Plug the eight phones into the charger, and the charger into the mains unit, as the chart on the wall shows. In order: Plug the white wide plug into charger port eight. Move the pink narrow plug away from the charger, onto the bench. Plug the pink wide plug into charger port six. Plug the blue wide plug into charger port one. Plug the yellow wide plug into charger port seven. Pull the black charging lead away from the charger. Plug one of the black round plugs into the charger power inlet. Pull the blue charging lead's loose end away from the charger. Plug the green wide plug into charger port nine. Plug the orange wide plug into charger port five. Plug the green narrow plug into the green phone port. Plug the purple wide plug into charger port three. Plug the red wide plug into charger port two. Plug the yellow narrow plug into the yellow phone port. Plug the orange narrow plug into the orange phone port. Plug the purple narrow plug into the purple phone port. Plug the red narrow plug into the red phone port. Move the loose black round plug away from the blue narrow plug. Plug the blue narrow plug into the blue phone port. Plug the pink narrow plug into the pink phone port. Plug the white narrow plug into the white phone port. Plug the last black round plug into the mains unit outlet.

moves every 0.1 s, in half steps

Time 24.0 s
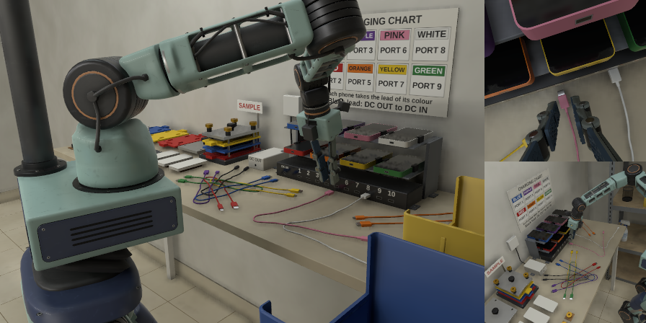C516 R555589516520596520568500427022e536494419

R500500504
R500500500
hold
R500502500
R500512500500498500500
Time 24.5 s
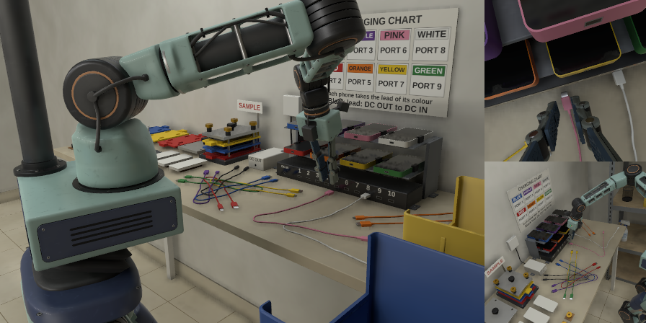C516 R555589517521596520569501427022e536494419

R500524500500494500500
R503530499500494500500
R503530499500496500500
R500526500
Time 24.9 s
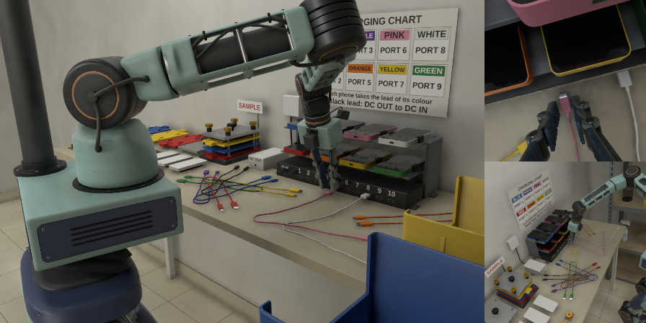C516 R556595517520596521571501430022e536497420

R497522501
R498514499
Re503510499
hold
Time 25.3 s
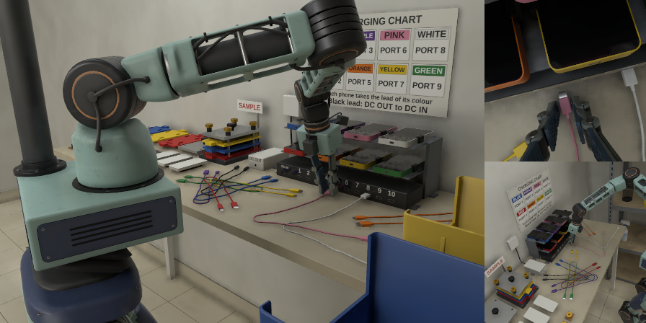C516 R555598517520596521571500430022e537499420

R500502500500500500490
R500502500500500500490
R500502500500500500490
R500500500500500500492
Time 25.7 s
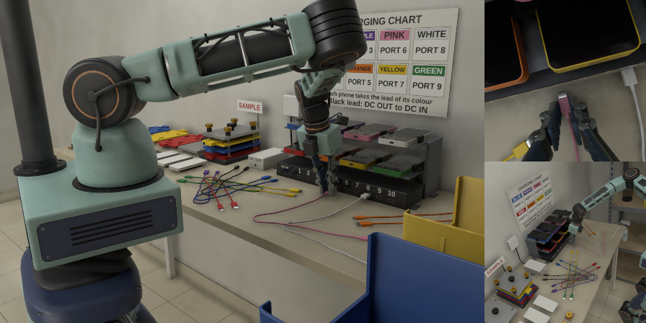C516 R556598517520596521571500430015e537499420

R500500500500498500492
R500500500500498500492
hold
R504488495
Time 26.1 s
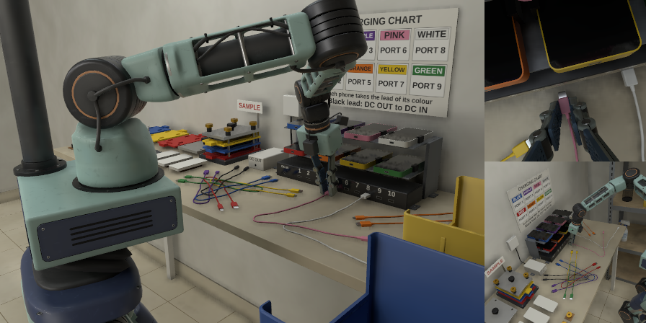C516 R556598517520596521572500431015e537499420

R510478487500502500500
R517480472
R523490467500504500500
R523500477
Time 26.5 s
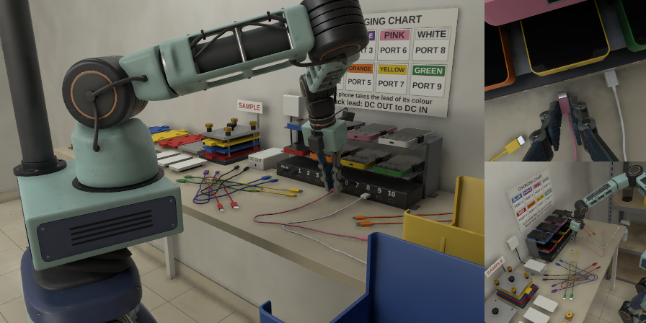C516 R559594512520596521571500429015e536496415

R518506493
R511506500
hold
hold
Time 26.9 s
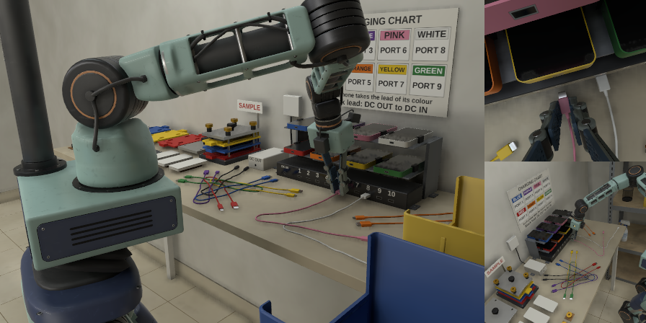C516 R562595511520596521570500429015e536497415

R500500500
hold
R504500502e503512499
R507500505e503512503
R508500508
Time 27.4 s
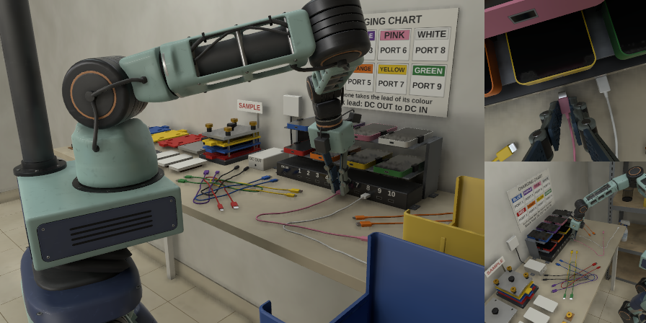C516 R562595511520596521570500429015e537498415

R507500510
R508500508
R509500508
R514500513
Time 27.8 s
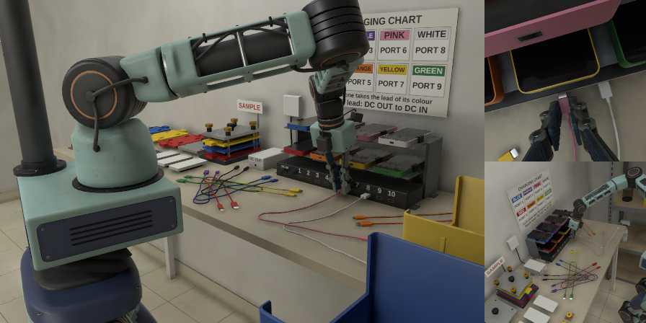C516 R564595513520596520570500429015e537499417

R518500514
R517500516
hold
R508500508
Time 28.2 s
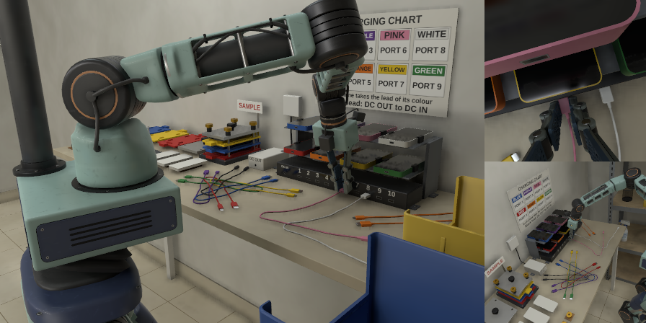C516 R565595514519596519570500429015e537500419

R505500504
R502500501
R499500497
hold
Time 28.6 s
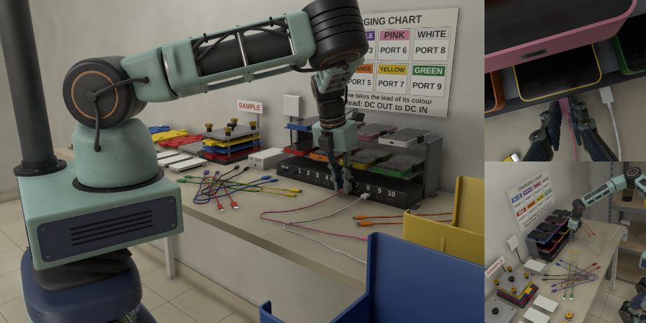C516 R565595514520596521570500429015e537499418

R499500497
hold
hold
R498500499499500502510
R498500499499500502507
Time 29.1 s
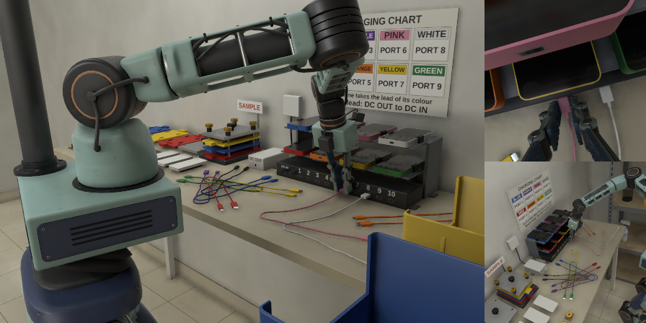C516 R565595514520596521570501429021e537499417

hold
hold
R497492497
R494478493
R481468503e496484498
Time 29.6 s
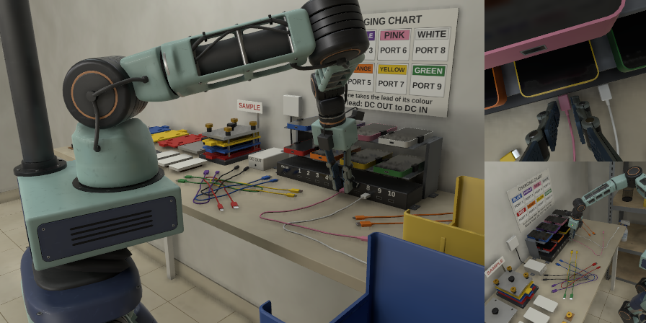C516 R564594513520596521570501429022e537497416

R462466522498502499500e495480515
R445474541498504499500e495480537
R433486553500504500500e494484554
R425496561500506500500e492490562
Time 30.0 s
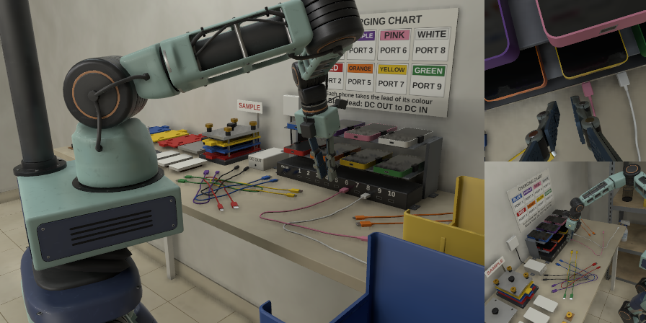C516 R553588521521596520569500427022e535493423

R422500562500506500500e492496568
R422500564500506500500e489498569
R427500562500506500500e486502571
R425500561500506500500
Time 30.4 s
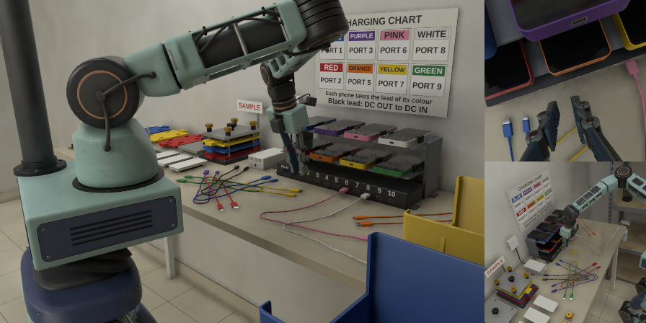C516 R536588534522596518565499424022e533493439

R422500564502506501500
R428502560502506501500e476504570
R432506555500506500500e475510568
R446508544e478512554
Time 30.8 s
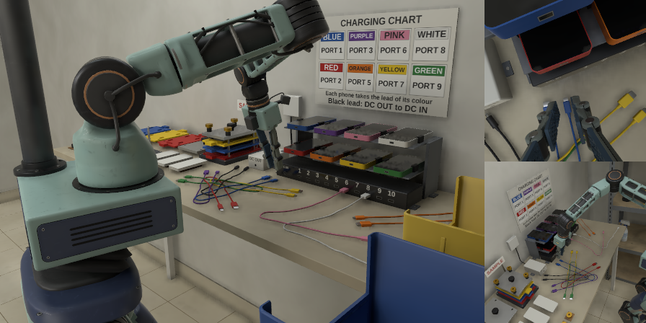C516 R520588547523596517561500421022e527494455

R459506532e484508537
R479504517e492506518
R493502506
hold
